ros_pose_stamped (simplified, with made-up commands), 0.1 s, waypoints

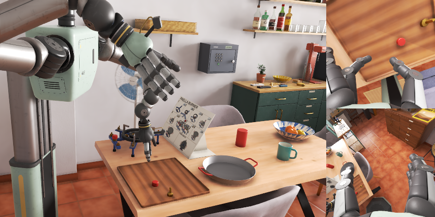R 497 -412 641, 79 9 -60, -4 -98 -19, 126, tips 0 -75 145, 23 74 147, 0 74 147, -23 74 147. L 378 187 122, 18 0 -98, 4 -100 1, 43, tips 0 31 145, 23 -102 129, 0 -29 147, -23 -101 131. Base. Camera 538 -1171 789, -7 95 -29, 99 10 6
right_pose: {position: {x: 0.4965, y: -0.4121, z: 0.6413}, orientation: {x: -0.893, y: 0.060, z: -0.438, w: 0.079}}
right_gripper: {position: 0.1261}
right_thumb: {thumb_x: 0.0000, thumb_y: -0.0753, thumb_z: 0.1451}
right_index: {index_x: 0.0230, index_y: 0.0736, index_z: 0.1467}
right_middle: {middle_x: 0.0000, middle_y: 0.0736, middle_z: 0.1467}
right_ring: {ring_x: -0.0230, ring_y: 0.0736, ring_z: 0.1467}
left_pose: {position: {x: 0.3776, y: 0.1866, z: 0.1219}, orientation: {x: 0.996, y: 0.020, z: 0.091, w: 0.001}}
left_gripper: {position: 0.0426}
left_thumb: {thumb_x: 0.0000, thumb_y: 0.0310, thumb_z: 0.1452}
left_index: {index_x: 0.0230, index_y: -0.1021, index_z: 0.1292}
left_middle: {middle_x: 0.0000, middle_y: -0.0294, middle_z: 0.1470}
left_ring: {ring_x: -0.0230, ring_y: -0.1006, ring_z: 0.1310}
base: {forward: 0.0000, left: 0.0000, turn_left: 0.000}

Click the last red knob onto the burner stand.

right_pose: {position: {x: 0.4963, y: -0.4114, z: 0.6416}, orientation: {x: -0.893, y: 0.060, z: -0.439, w: 0.079}}
left_pose: {position: {x: 0.3907, y: 0.1626, z: 0.1142}, orientation: {x: 0.995, y: -0.020, z: 0.095, w: 0.006}}
left_gripper: {position: 0.0424}
left_thumb: {thumb_x: 0.0000, thumb_y: 0.0309, thumb_z: 0.1453}
left_index: {index_x: 0.0230, index_y: -0.1016, index_z: 0.1299}
left_middle: {middle_x: 0.0000, middle_y: -0.0292, middle_z: 0.1470}
left_ring: {ring_x: -0.0230, ring_y: -0.1031, ring_z: 0.1286}
